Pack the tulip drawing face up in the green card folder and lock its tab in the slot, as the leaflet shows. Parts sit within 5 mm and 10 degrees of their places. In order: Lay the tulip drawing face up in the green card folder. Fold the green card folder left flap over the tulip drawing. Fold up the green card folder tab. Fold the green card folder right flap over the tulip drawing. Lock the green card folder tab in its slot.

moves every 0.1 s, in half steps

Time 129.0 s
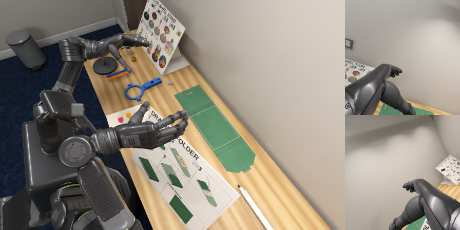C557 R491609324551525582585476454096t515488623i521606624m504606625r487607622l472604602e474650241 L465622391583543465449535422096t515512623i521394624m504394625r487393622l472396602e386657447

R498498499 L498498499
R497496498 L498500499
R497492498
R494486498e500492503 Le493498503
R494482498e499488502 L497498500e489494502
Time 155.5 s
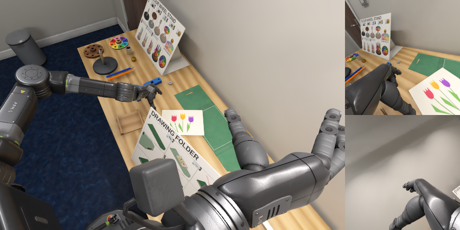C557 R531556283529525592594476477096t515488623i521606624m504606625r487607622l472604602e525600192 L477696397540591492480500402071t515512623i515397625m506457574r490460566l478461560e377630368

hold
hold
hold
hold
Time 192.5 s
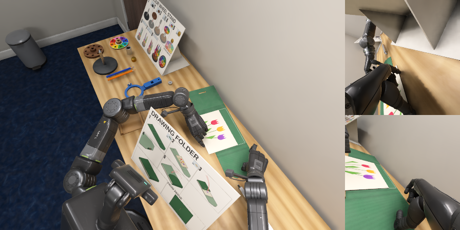C557 R577717334505589546544457579030t516515607i516578607m506543575r490540566l478539559e548679216 L526719363533594511468500595073t515513623i515394624m506457574r490460566l478461560e431691379

L522498510500504500500
L519498507t500498501
L516498507
Rt502494498 L516498507
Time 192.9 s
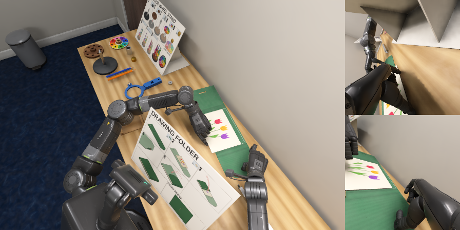C557 R577717334504589546544457579030t516515607i516578607m506543575r490540566l478539559e548679216 L529719365533594510470500595072t515512623i515394624m506457574r490460566l478461560e436691377

L516500507
L517500504
L514498504
L510498502
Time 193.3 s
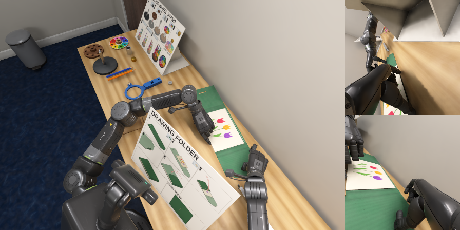C557 R577717334505589546544457579031t516515607i516578607m506543575r490540566l478539559e548679216 L533718366533594510470500595071t515512623i515394624m506457574r490460566l478461560e440691375

hold
Lt499500499
hold
Lt498500499
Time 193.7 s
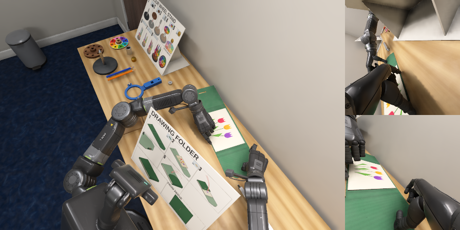C557 R577717334505589546544457579031t516515607i516578607m506543575r490540566l478539559e548679216 L534718366533594510470500595072t516512623i516394624m506457574r490460566l478461560e441691375

Lt498502499
L500498500t498504499i499500500
L500496500t498505498
L503496500t499503499
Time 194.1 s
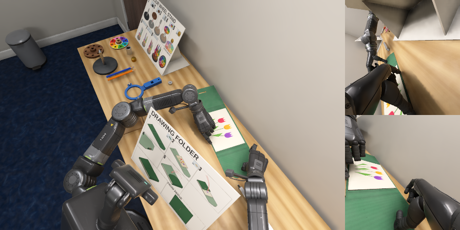C557 R577717334505589546544457579031t516515607i516578607m506543575r490540566l478539559e548679216 L534718367533594510470500595075t514515621i515394624m506457574r490460566l478461560e441691374

L503498500t501498501
hold
Lt501497502
hold
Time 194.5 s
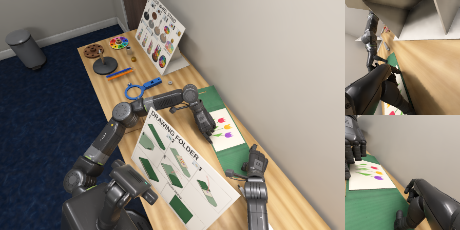C557 R577717334505589546544457579031t516515607i516578607m506543575r490540566l478539559e548679216 L534718367533594510470500595073t515513622i515394624m506457574r490460566l478461560e442691374

Rt501494498 Lt501498501i501500500
hold
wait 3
Rt502493497 Li499498499
L502502499t499499500i499497499
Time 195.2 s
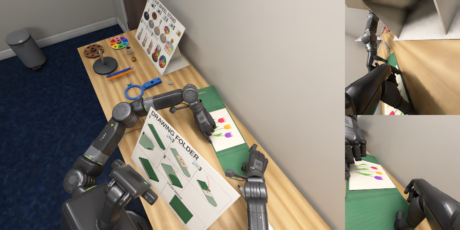C557 R577717334505589546544457579031t516515607i516578607m506543575r490540566l478539559e548679216 L534718367533594510470500595071t516512623i516396624m506457574r490460566l478461560e441691374

hold
Li500497499
L499500498i500498499
Li501500500
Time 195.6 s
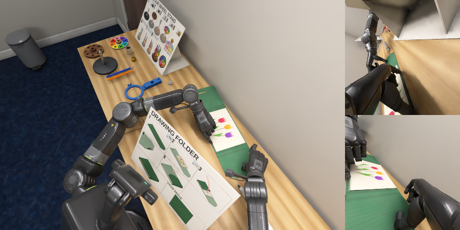C557 R577717334505589546544457579031t516514607i516578607m506543575r490540566l478539559e548679216 L535718367533594510470500595073t515513623i515394623m506457574r490460566l478461560e442691374

R503516497t501501498i500496500 L496494498t500489502i500504502
R503500497t501509499i501491500 L493478498t500484502i500508502e499484496
R500482500t501512499i501488500 L487466506499496498500t501484499i500512501
R493468514506502498500t501512499i501488500 L483468530499486496500t500488493i500513498
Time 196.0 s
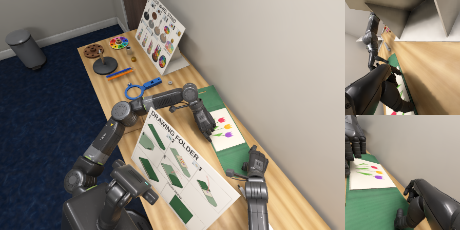C557 R577717334504589545544458579020t517521607i517570607m506543575r490540566l478539559e548679215 L534715367533594510469501595054t515498624i515403626m506457574r490460566l478461560e440689374

R481462527507502496500t501509500i501495500 L480482554500478494500t500489486i500511494
R470476539506502498500i501496500e501500536 L481494571502472493500t501490485i500511486
R466490544506504498500i500498500e501502538 L484500577501470492500t500495491i501510484
R468500548506504498500t499496499i500496499m500500499e499500545 L486504580501468492500t500497495i500503493
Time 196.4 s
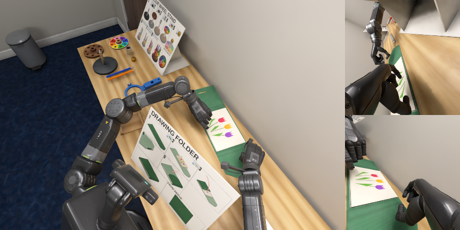C557 R573711340506587548545454577009t517530607i518564608m506543574r490540566l478539559e547678220 L531712378534592516455501589034t516486610i515418616m506457574r490460566l478461560e433689378

R468498546506504498500t500495500i500499500m500501500 L487504581501468492500t499500499i500501498
R473498539t500502500 L486504580502468493500t500494498i500504501m500500499r500500499l501500499
R479498528504502499500t501509497i501493497m500500499r500500498l501500499 L486504580502466493500t500499499i500502497m500499500r499500500l501500500
R487498516t500501500i500501500m500500499r500500499l501500500 L488504578502466493500t500496499i500503499m500500499r500500499l501500499e484504506
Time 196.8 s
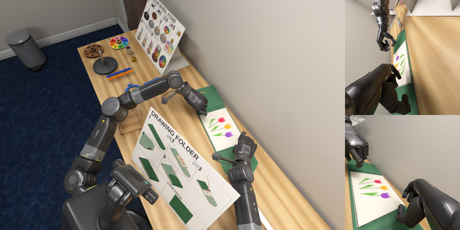C557 R568711350509585551546451574007t517530606i518561607m506544574r490540566l479539559e547677227 L528713398535590526433505574027t516482607i516423610m506457574r490460566l479461559e428690380

Rt500501500m500500501r500500501 L488504578501468492500t500502500i500499498m500500501r499500500e488504505
Ri499504502m500500501r500500501l500500501 L489502577501470492500r500500501l500500501e493504501
L488504578502468493500r500500501l500500501
L488504578502468493500i500499499
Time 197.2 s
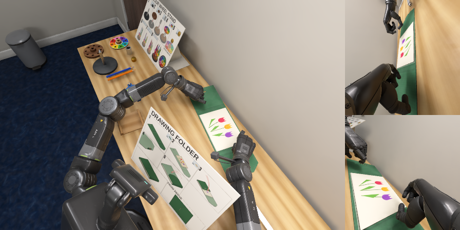C557 R567711350509585552546450574007t517531606i518563608m506543574r490540566l479539560e547677228 L526714415533588534418508557029t516484607i516423608m506457574r490460566l479461560e425690381

L486506577502468493500
L488506573502470493500
L490506566502472493500
L494510549502478493500
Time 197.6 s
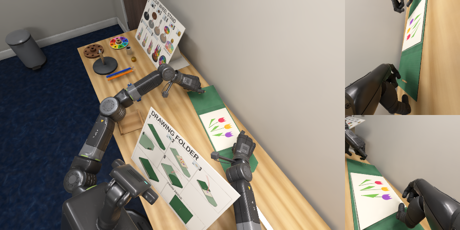C557 R567711350509585552546450574006t517532606i518562608m506543574r490540566l479539560e547677228 L524715431529587541409512539030t516484607i516422607m506457574r490460566l479461560e425692382

L496514532502484496500
L496520514
L498522501
L499524493
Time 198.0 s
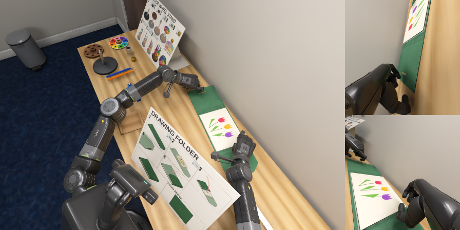C557 R567711350509585552546450574006t517532606i518562608m506543574r490540566l479539560e547677228 L523719435527586543406514532030t516484607i516422607m506457574r490460566l479461560e425694382

L499518493502500499500
L499510496
Lt502500500
hold
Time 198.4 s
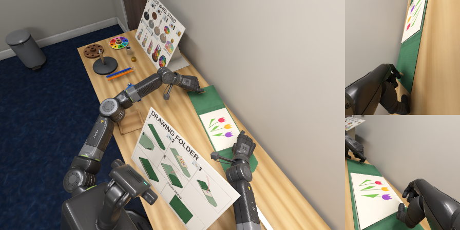C557 R567711350509585552546450574006t517532606i518562608m506543574r490540566l479539560e547677228 L523721435528585544406514532029t514483607i516422607m506457574r490460566l479461560e424695383

hold
Lt503501500
R499498498
L499508496t504501500
L499506490
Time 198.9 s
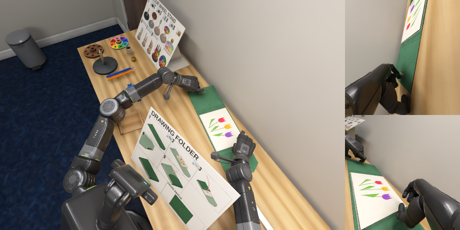C557 R567711350509585552546450574006t517532606i518562608m506543574r490540566l479539560e547678228 L523721435528585544406514532029t514483607i516422607m506457574r490460566l479461560e424695383

L500504482t505501500e490496501
L498502473499502498500
L494502468499506498500t506502500
L490502467500508500500
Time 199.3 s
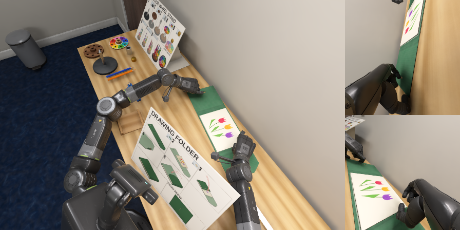C557 R567711350509585552546450574006t517532606i518562608m506543574r490540566l479539560e547678228 L523721431529585543407514534029t515483607i516422607m506457574r490460566l479461560e421694384

L490502467498510501500
L492504465497512500500t505502500
L492504465499512498500
L490504464500512500500
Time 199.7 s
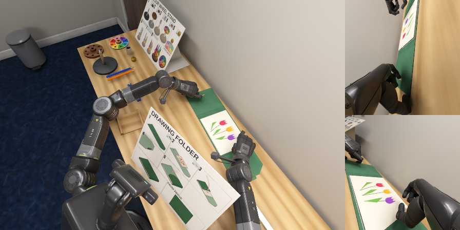C557 R567711350509585552546450574006t517532606i518562608m506543574r490540566l479539560e547678228 L522721425532585541410514541030t516484607i516422607m506457574r490460566l479461560e416694385

L490504464498510501500t504501500
L493504464497510500500
L493504464499512498500
L493504464500512500500
